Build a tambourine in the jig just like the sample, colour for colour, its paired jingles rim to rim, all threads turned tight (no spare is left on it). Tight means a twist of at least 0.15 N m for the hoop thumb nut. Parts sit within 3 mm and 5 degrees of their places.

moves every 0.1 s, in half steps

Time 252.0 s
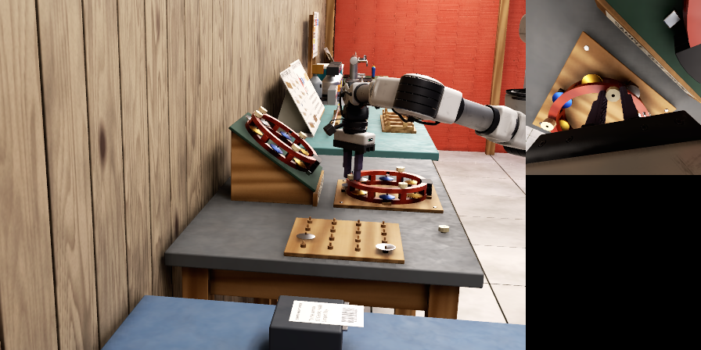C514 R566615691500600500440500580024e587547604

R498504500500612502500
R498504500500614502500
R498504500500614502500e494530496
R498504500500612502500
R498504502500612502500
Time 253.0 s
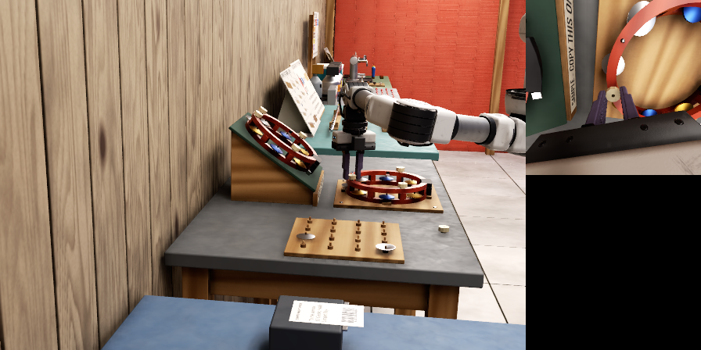C514 R566615691500600500597500523024e584560603

R500504502500614502500
R500504502500614502500
R502502502498614502500
R502502502498614502500
R502502502500614500500
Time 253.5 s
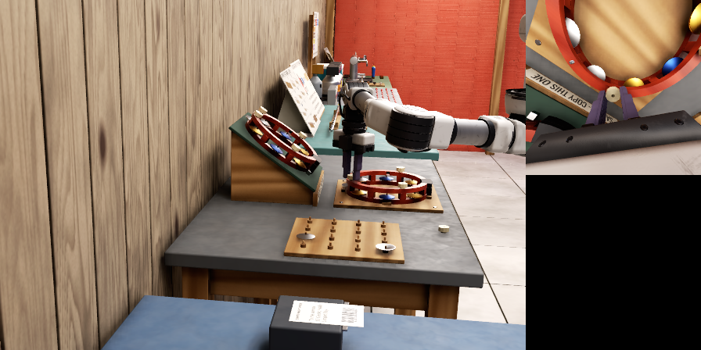C514 R565615691500600500560500420024e584564603

R502502500500612500500
R502502500500612500500e498522500
R502502500498614502500
R502502500498614502500
R502502500498612500500
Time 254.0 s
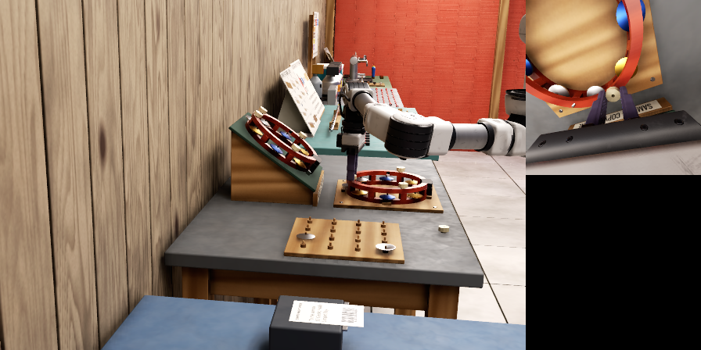C514 R565615691500600500461500408024e583568603

R502502500498612500500
R500502500498606502500
R500502500498568502500
hold
hold
